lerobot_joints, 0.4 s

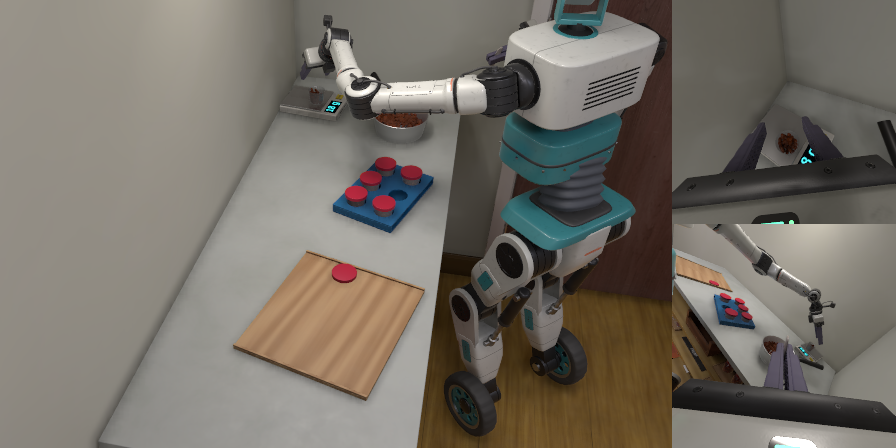R joints 13 8 13 126 -95 98 116, 401 -80 225, 23 94 -24, 91 -12 39, 3. L joints 71 42 -66 68 -118 51 17, 746 313 129, 70 -11 -71, -16 -99 0, 67. Torso joints 360. Base. Camera -936 1255 1091, 66 -40 -63, -51 -86 1
{"right_j1.pos": 12.8, "right_j2.pos": 7.8, "right_j3.pos": 13.1, "right_j4.pos": 126.0, "right_j5.pos": -95.2, "right_j6.pos": 97.6, "right_j7.pos": 115.8, "right_grip.pos": 3, "left_j1.pos": 71.3, "left_j2.pos": 42.4, "left_j3.pos": -66.4, "left_j4.pos": 67.8, "left_j5.pos": -118.2, "left_j6.pos": 50.8, "left_j7.pos": 16.6, "left_grip.pos": 52, "t1.pos": 359.8, "forward.pos": 0.0, "left.pos": 0.0, "turn_left.pos": 0.0}

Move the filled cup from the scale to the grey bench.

{"right_j1.pos": 12.8, "right_j2.pos": 7.8, "right_j3.pos": 13.1, "right_j4.pos": 126.0, "right_j5.pos": -95.3, "right_j6.pos": 97.6, "right_j7.pos": 115.8, "right_grip.pos": 0, "left_j1.pos": 69.1, "left_j2.pos": 41.9, "left_j3.pos": -66.8, "left_j4.pos": 66.7, "left_j5.pos": -119.2, "left_j6.pos": 48.0, "left_j7.pos": 16.6, "left_grip.pos": 52, "t1.pos": 359.8, "forward.pos": 0.0, "left.pos": 0.0, "turn_left.pos": 0.0}
